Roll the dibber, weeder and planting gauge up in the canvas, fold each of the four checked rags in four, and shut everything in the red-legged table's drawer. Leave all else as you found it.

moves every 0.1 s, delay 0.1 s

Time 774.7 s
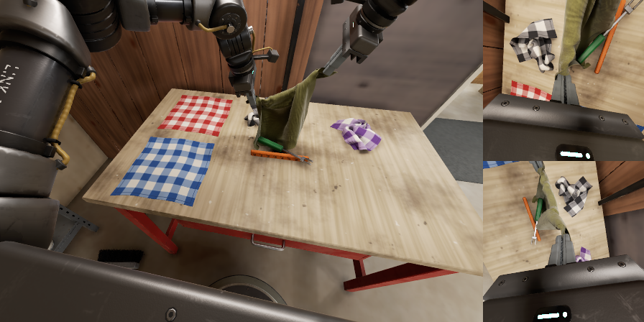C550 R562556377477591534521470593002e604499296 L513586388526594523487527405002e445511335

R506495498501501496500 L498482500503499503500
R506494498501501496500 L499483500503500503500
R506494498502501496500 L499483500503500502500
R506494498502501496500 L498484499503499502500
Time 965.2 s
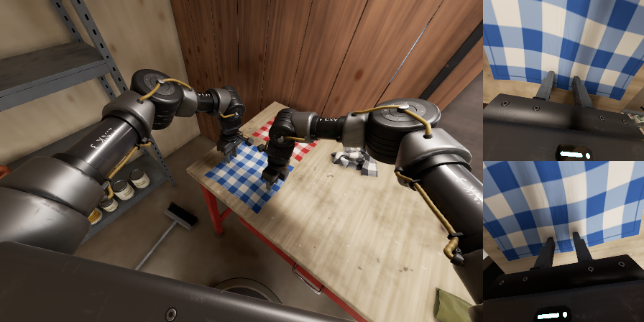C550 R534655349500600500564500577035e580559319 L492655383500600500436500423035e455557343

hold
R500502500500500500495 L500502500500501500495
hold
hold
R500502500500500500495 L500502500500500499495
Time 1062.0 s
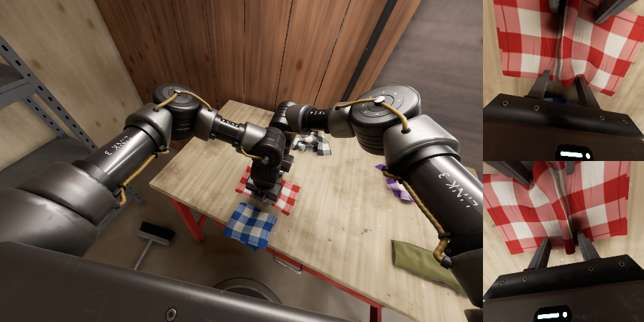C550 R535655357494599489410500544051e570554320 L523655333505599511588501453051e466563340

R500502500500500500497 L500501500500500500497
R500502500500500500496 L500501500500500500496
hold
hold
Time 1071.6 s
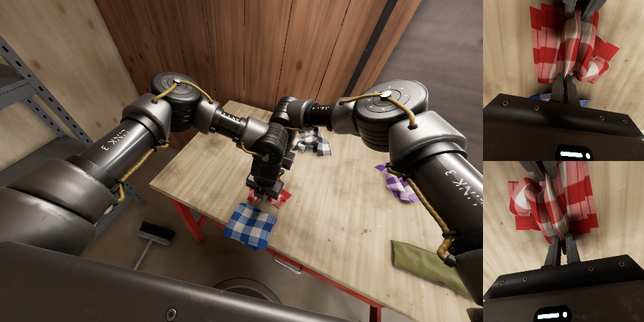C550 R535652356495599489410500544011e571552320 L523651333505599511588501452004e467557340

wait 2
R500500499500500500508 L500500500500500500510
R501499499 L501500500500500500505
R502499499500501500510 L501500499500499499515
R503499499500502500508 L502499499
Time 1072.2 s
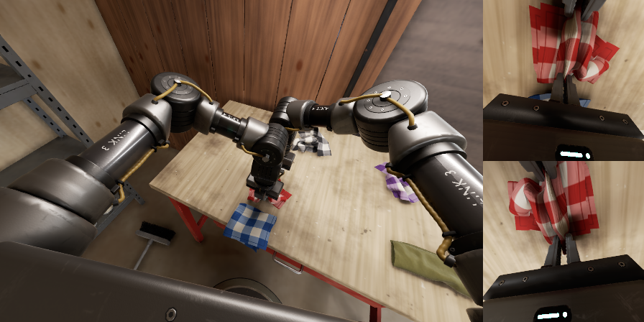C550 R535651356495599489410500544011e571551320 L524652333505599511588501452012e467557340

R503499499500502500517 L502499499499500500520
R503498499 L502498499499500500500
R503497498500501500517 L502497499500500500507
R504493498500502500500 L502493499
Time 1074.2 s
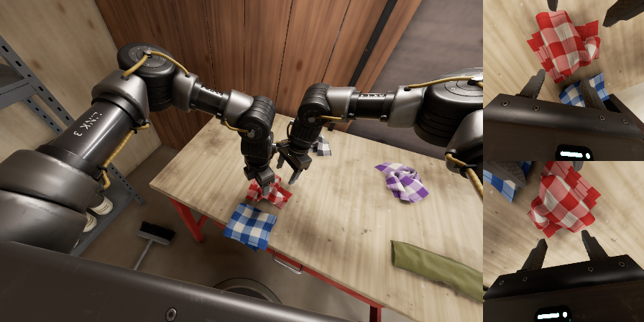C550 R543638348489599496462500593067e596545316 L519638338511599504538500407071e456543342

R502500491500518500500 L495500507500518500504e495495500
R501501490500518500500 L497501507500518500500
R500503489500518500497 L498503507500518500504
R499504489499518500500 L500504508500518500500
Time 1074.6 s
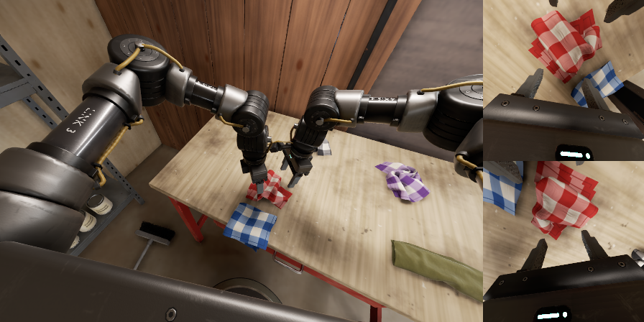C550 R544637344489599499487500599067e601547314 L517637341511599502513500401079e454541342

R499505489499518500494 L500505508500518500504
R499505488500518500500e506504498 L500505508500518500500
R499504488500518500497 L500504508500518500505
R499504488500518500500 L500503508500518500500
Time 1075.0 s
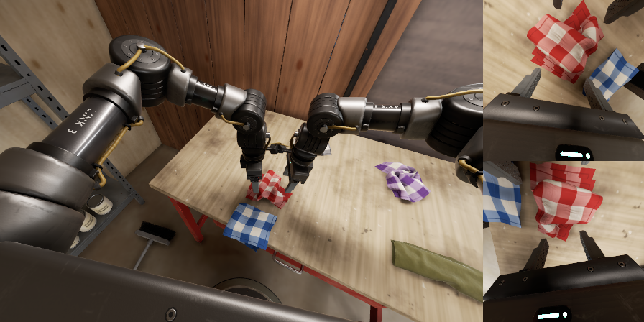C550 R544639339489599502513500599058e603549313 L517639344512599498487500401088e455542342

R499504488500517500500 L499504508500517500503
R499504489500516501500 L500504507500516500500
R499503491500514501500 L500504506500514499500
R499502494500510500500 L500502504500510499500
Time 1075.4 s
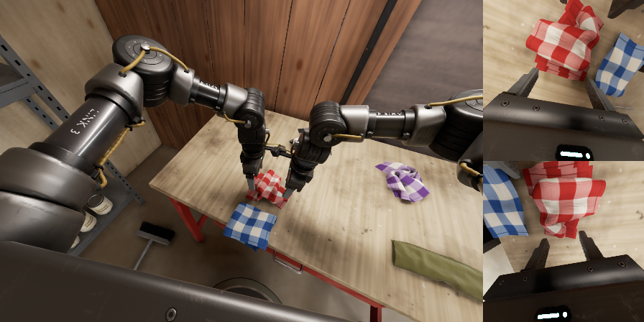C550 R543641335489599504537500593058e605552313 L517641347511599495463500407091e456542342

R499502496500506500497 L500501502500506500500
R499501498 L500500501
hold
L500500500
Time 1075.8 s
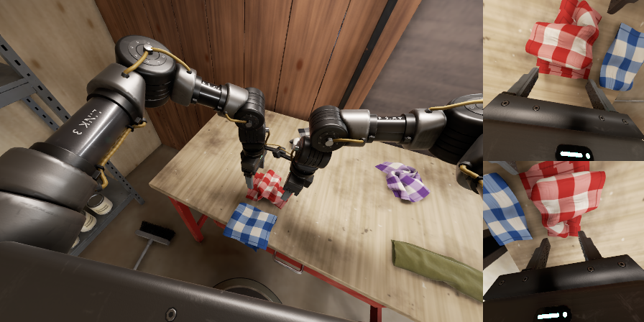C550 R543641333489599505544500590055e605553313 L517641348511599494456500410091e457542342

hold
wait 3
R500501501500500500497 L500501499
R500502502500500500486 L501503499
R500505504 L501505499500500499500
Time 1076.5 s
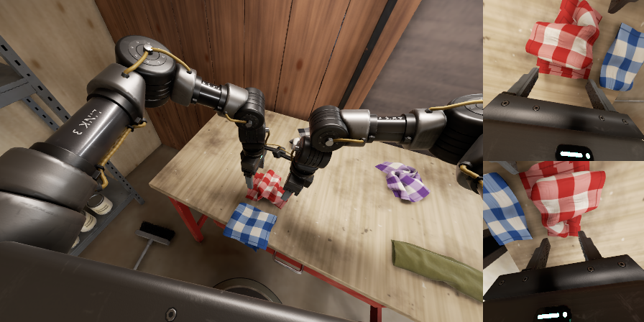C550 R543642334489599505544500590050e605553313 L517641348511599494456500410091e457542342

R500506507501500501486 L501506499
R500507508 L501507499500500499500
R501507508501500501488 L502508499500500499500e502504500
R501508508500500501500 L502509498e503504500
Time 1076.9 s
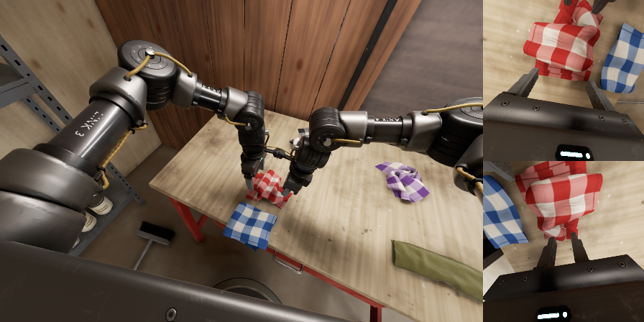C550 R543644336488599506544500590022e605555313 L518644348512599494456500410091e457544342

R501508509500500501490 L502509498499500499500
R500508508 L502509498
R499508508501500501495 L502508499
R499509507 L502508499500500499500
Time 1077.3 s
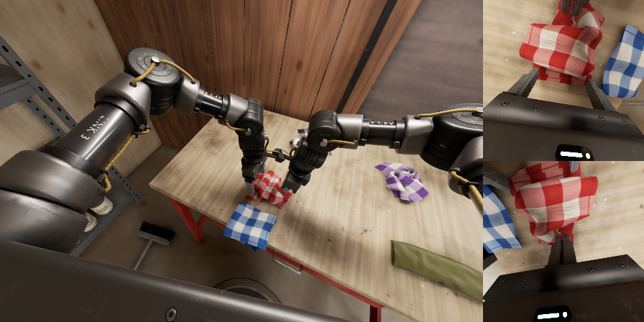C550 R544648340487599506544500590000e604558313 L519649347513599493456500410091e458548342

R499510505 L501509499
R498510503 L501510499
R497510502 L501509499
R497509501 L501508499
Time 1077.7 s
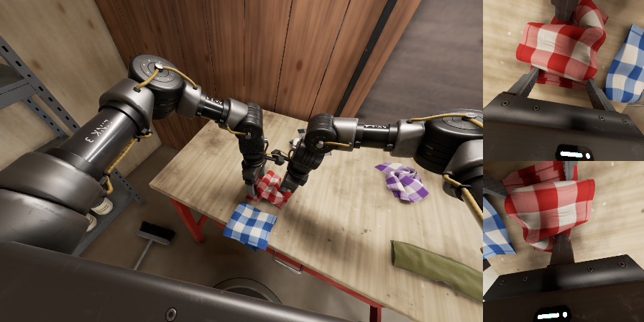C550 R543652342486599507544500590000e603561313 L519652347514599493456500410091e458551342

R498507500 L500507500
R499505500 L500505500
R501504500 L500504500500500500497
R502503500 L498503500500500500508
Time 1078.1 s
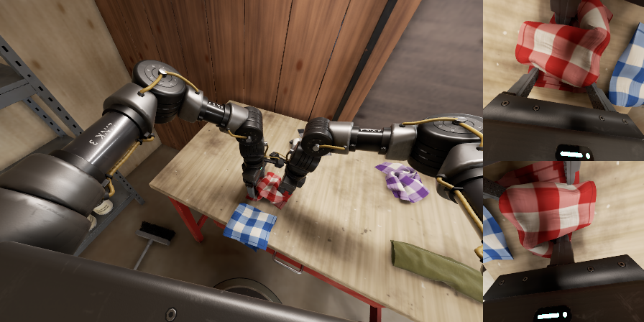C550 R542655342486599507544500590000e602563313 L519655347514599493456500410091e459553342

R504502499 L496502501
R507502499 L494502503
R509502499 L493502504
R511502499 L491502505
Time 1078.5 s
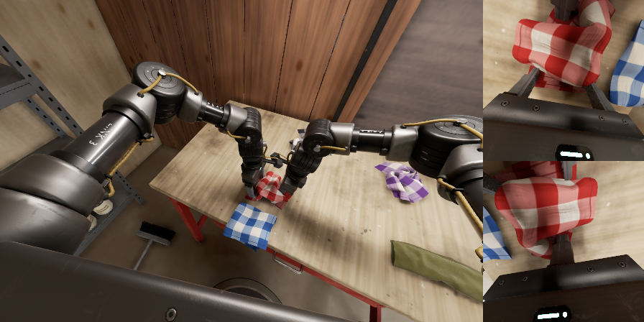C550 R544655342486599507544500590000e604563312 L518655348514599493456500410089e457553343

R512502499 L489502506
R513502499 L488502506
R514502499 L488502506
R514502499 L488502506
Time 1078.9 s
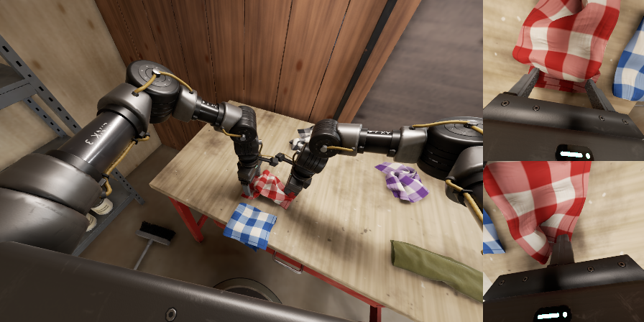C550 R549655342486599507544500590000e608563311 L514655350514599493456500410089e453553343

R515502499 L488502507
R515502500 L488502507
R515502500e511496495 L488502507
R515502500 L488502507e493496501
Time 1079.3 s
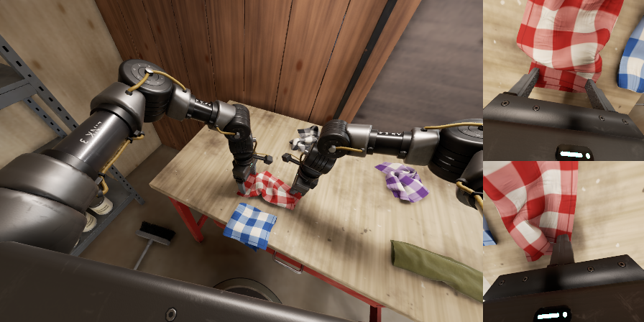C550 R554655342486599507544500590000e613562309 L510655352514599493456500410089e450552344

R514502499 L488502507
R514502499 L489502506
R513502499 L490502506
R510502499 L491502505
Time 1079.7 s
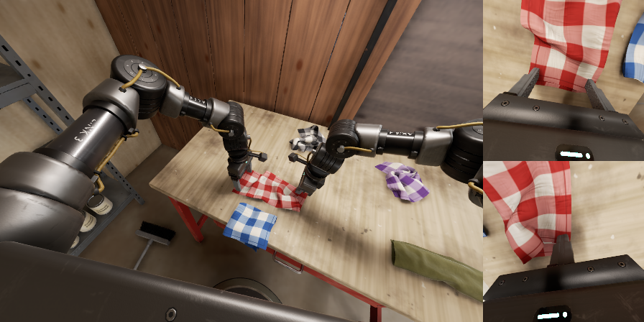C550 R559655341486599507544500590000e616561307 L506655354514599493456500410089e447550344

R507502500 L493502504
hold
R503502500
hold
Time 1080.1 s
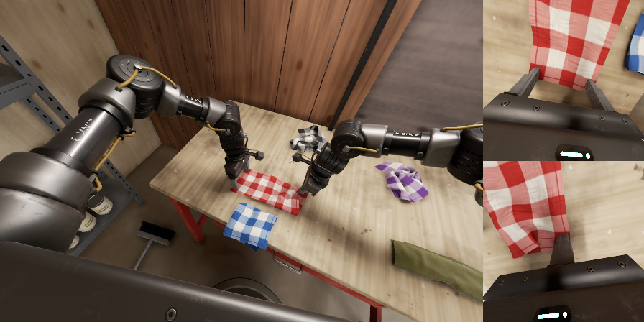C550 R561655341486599507544500590000e617561306 L504655355514599493456500410089e446550344

hold
hold
R500501499
R500500499499500498500
R499498499498500497500
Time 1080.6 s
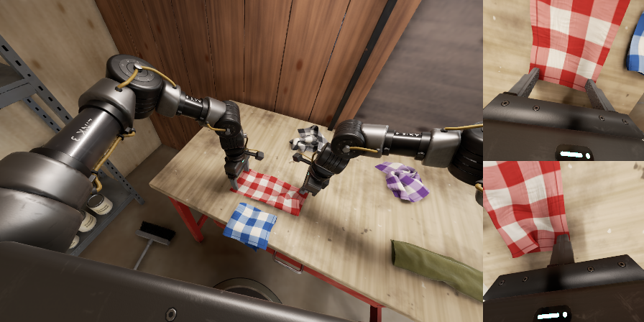C550 R561655341487599507544500590000e617561306 L504655355514599493456500410089e446550344

R498496499498500496500
R496496498498500496500
R494497496498500496500
R494499494498500497500
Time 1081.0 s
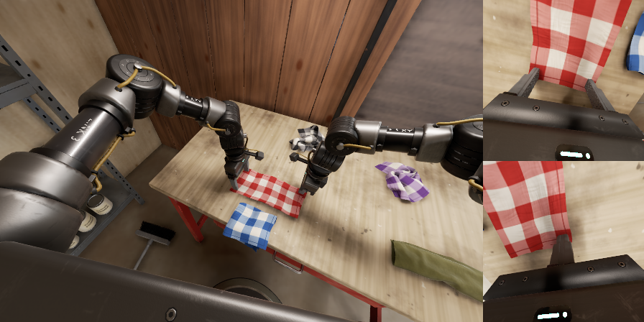C550 R560653340492600504544500590000e613559309 L504655355514599493456500410089e446550344

R493500492499500497500
R492500490
R492500489499500499500
R492500488
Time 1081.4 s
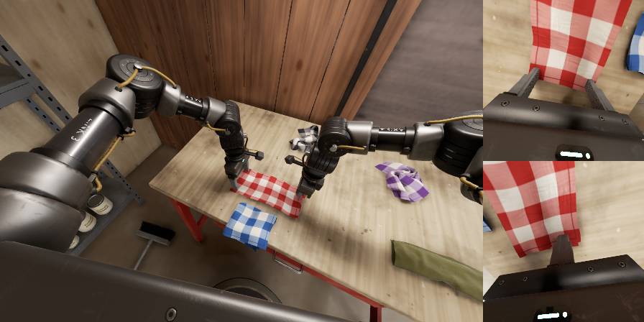C550 R557653336495600503544500590000e610559310 L504655355514599493456500410089e446550344

R492501487
R492501486
R493500486
R493500486
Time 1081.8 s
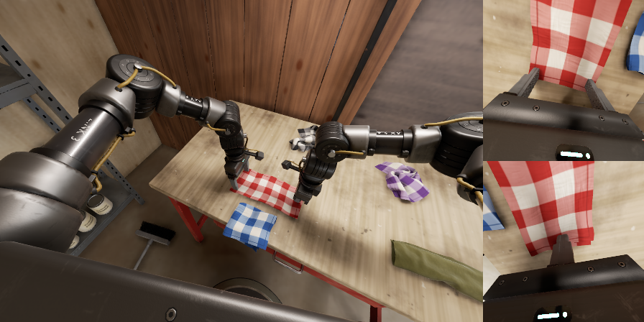C550 R554653330495600502544500590000e609560310 L504655355514599493456500410089e446550344

R492500486
R492500486e496499502
R493500487
R493500487
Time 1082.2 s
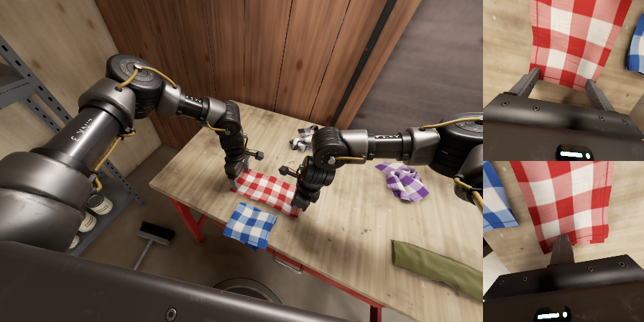C550 R551653325495600502544500590000e608560311 L504655355514599493456500410089e446550344

R493500486 L499501500
R493498487 L499500500
R494496489500499500515 L499497500500499501497
R495490494501497500500 L499489498501497502500
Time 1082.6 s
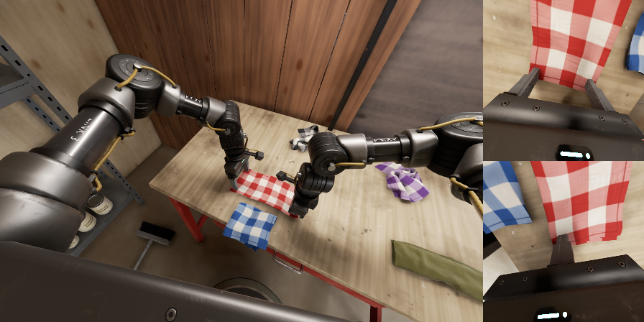C550 R548653319495600502543500590000e607560311 L503654355513599493457500410089e446550344

R497485499501495501530 L501481497501496502500
R499482502500494501500 L502477495501494502500
R500482506500492501524 L502478493500492503500
R499485512500489500500 L503482491500489503500
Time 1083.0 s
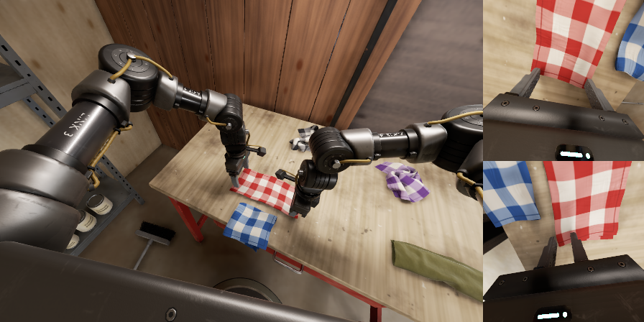C550 R548646320494600503536500593037e608556311 L504646353511599495465499406086e446544343

R499489517500486500507 L504488488500486502497
R499493521500484500500 L505493486500484501500
R499495523500483500508 L506495485500483501500
R499496523500482500500e493490502 L507496484500482501500e505498500
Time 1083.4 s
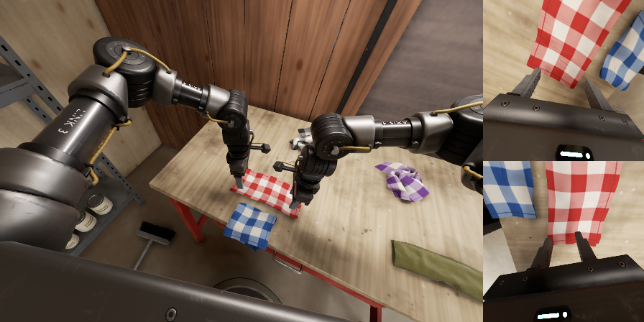C550 R547642328493600501514500599052e606552312 L506642348509600498486499401083e446543343

R499495523500482501507 L507495483500482501496
R499495524500482501500 L507495483500482501500
R498496523500482500508 L506496484500482500500
R498496523500482500500 L506496485500482500500
